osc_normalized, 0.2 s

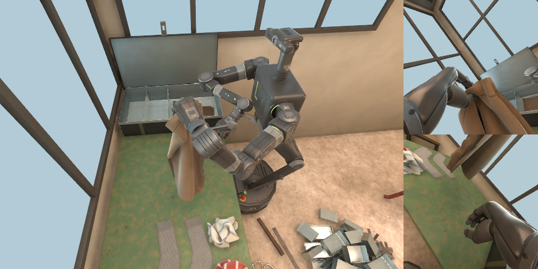R 284 113 978, 16 7 -98, 89 42 18, 10, tips 15 34 125, 21 59 126, 4 60 125, -12 60 122, -28 62 109. L 487 288 1386, 24 -70 -67, -23 63 -74, 4, tips 16 -37 124, 22 -56 127, 9 -56 128, -13 -47 122, -27 -49 109. Base. Camera 490 868 1933, -7 -64 -77, -99 11 0

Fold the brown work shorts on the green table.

[-0.004, -0.014, 0.003, 0.003, -0.001, 0.000, 0.78, 0.000, 0.000, 0.000, 0.000, 0.000, 0.000, 0.000, 0.000, 0.000, 0.000, 0.000, 0.000, 0.000, 0.000, 0.000, -0.006, -0.020, 0.006, 0.000, 0.000, 0.000, 1.00, 0.000, 0.000, 0.000, 0.000, 0.000, 0.000, 0.000, 0.000, 0.000, 0.000, 0.000, 0.000, 0.000, 0.000, 0.000, -0.004, -0.006, -0.003]
